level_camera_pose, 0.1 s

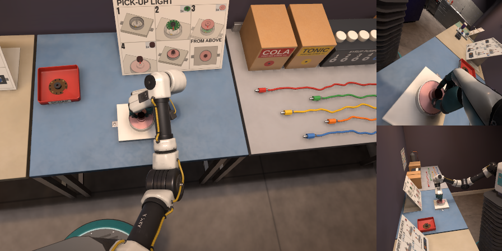R -54 1004 427, 0 100 0, -98 0 -19, 13, tips 15 27 125, 15 66 126, 6 43 74, -9 40 66, -21 39 60. Base. Camera 1075, 11 92 36, 99 -12 0
R486751357500600500402500481013t500500500i500500500m500500500r500500500l500500500 B500500500

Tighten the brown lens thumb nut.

R486751357500600500402500481010t500502499i501496500
